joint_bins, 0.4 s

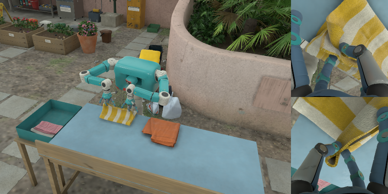R joints 77 40 -61 108 83 -97 76, 426 -104 912, 2 2 -100, 100 8 3, 1, tips 0 -4 123, 76 0 122, 0 11 124, -76 0 122. L joints 76 42 -61 113 84 -97 -91, 406 116 911, 2 -2 -100, 100 8 2, 3, tips 0 8 124, 75 0 122, 0 -9 124, -76 0 122. Torso joints 389. Base. Camera 1855 844 2095, -78 -31 -54, -40 91 5

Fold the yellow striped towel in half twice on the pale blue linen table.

121 134 124 160 112 131 151 0 128 128 128 128 128 128 128 128 128 128 128 128 124 128 122 156 111 128 153 0 128 128 128 128 128 128 128 128 128 128 128 128 128 128 128 128
